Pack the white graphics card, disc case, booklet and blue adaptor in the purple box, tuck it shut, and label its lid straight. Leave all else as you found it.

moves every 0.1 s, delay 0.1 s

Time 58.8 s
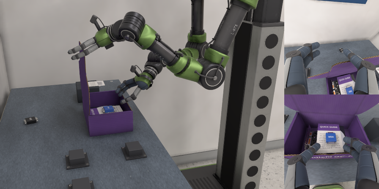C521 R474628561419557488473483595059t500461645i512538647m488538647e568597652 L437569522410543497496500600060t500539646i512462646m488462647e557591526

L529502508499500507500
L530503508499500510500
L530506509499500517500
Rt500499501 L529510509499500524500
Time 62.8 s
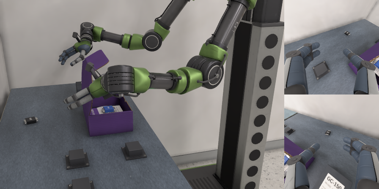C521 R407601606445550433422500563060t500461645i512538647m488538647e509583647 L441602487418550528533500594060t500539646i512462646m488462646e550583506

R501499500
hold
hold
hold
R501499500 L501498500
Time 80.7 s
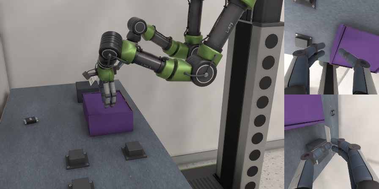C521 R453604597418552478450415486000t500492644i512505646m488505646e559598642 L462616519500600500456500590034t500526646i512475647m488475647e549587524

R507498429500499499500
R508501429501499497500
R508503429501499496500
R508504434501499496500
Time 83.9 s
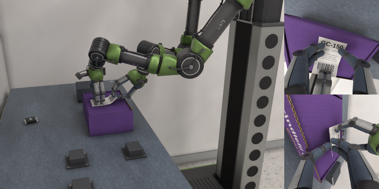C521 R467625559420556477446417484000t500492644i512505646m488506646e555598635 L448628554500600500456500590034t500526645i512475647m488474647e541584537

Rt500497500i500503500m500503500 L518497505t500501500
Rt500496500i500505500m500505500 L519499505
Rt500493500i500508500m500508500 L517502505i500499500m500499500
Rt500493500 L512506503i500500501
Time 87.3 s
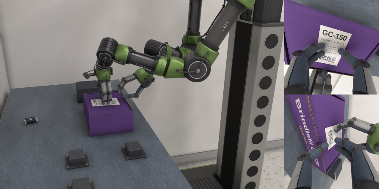C521 R476624562420556477446417484015t500483646i512516647m488515647e559598640 L454628556499600500456500590034t500526646i512475647m488475647e547588537

R529491534 L505497499
R515488546500500501500 L514496502
R502485554 L522496505
R493483559 L528498508t500499500i500499500
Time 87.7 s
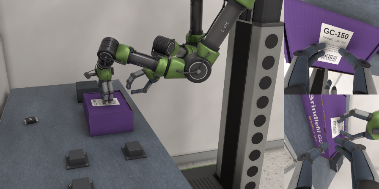C521 R484622573420556476447417484015t500483646i512516647m488515647e566597651 L457627556500600500456500590034t500527646i512477647m488475647e548588537

R490483561499501502500 L529501508
R489483562 L521505505
R488483562 L512507503i500499500
R488483562500501502500 L505506501
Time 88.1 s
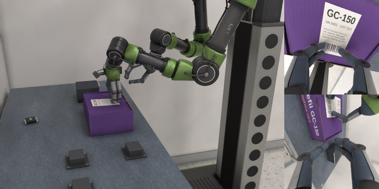C521 R480616593420554476448416485015t500483646i512516647m488515647e577595658 L465628558500600500456500590034t500526646i512476647m488475647e556591538

R488484558
R492489541
R496493523
Lt500501500
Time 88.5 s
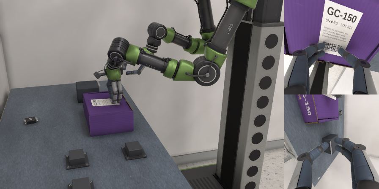C521 R476611610419553476449415486015t500483646i512516647m488515647e588593654 L465628558499600500456500590034t500526645i512475646m488475647e557592538

Li500499500
R501500500
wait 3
Li500499501
hold
hold
R500498503t500492500i500508500m500509500 L502485499t500511501i500489501m500491500
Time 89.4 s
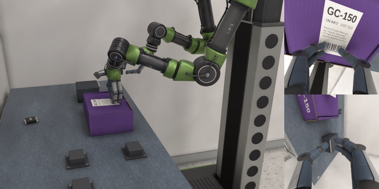C521 R476611611419553477449415486015t500483646i512516647m488515647e588593654 L465628558499600500456500590034t500526645i512475646m488475647e557592538

R499497507t500484500i500516500m500517500 L504469496500500500500t500521500i500479500m500484500
R498495510t500484500i500516500m500517500 L508458482499501504500t500519500
R499495512i500512500 L514459466498501507500t500509500i500490500
R499495512 L520468450497501510500t500501500i500499500
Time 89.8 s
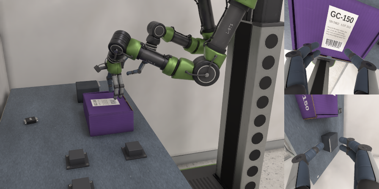C521 R476610613419553477449415486043t500469646i512529647m488530647e589593654 L466620556498600499456499590067t500544646i512458647m488462647e557592537

R499495511 L523475442496501512500t500498500
R498495511 L524480438496502513500
R497494511 L523481437495502514500
R497495512 L523482436495502514500t500499500
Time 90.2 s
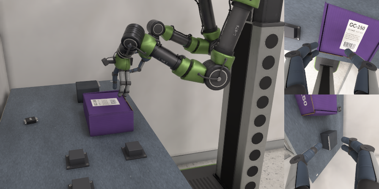C521 R475609617419553477449415486050t500466646i512533647m488533647e589593651 L473611537484599496458497591067t500543646i512458647m488459647e565594533

R497495512 L522483440495501513500
L517488457
L510493477498500505500
R500499502
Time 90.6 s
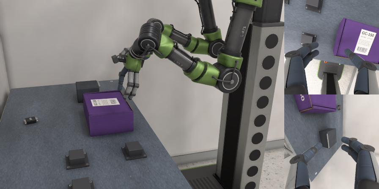C521 R474608620419553477449415486050t500466646i512533647m488533647e589593649 L479606519471595492460495591066t500542646i512459647m488459647e573596531

L501499499
hold
hold
hold
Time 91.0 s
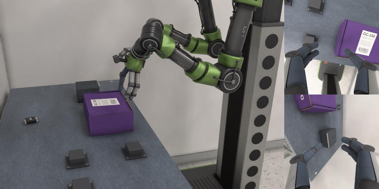C521 R474608620419553477449415486050t500466646i512533647m488533647e589593649 L479606518470595491460496591066t500542646i512459647m488459647e574596531

hold
hold
hold
hold
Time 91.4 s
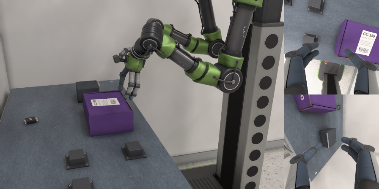C521 R474607620419553477449415486050t500466646i512533647m488533647e589593649 L479606518470595491460496591066t500542646i512459647m488459647e574596531

hold
hold
hold
hold
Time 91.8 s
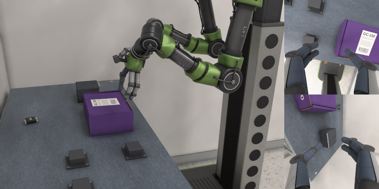C521 R474608620419553477449415486050t500466646i512533647m488533647e589593649 L479606518470595491460496591066t500542646i512459647m488459647e574596531

done
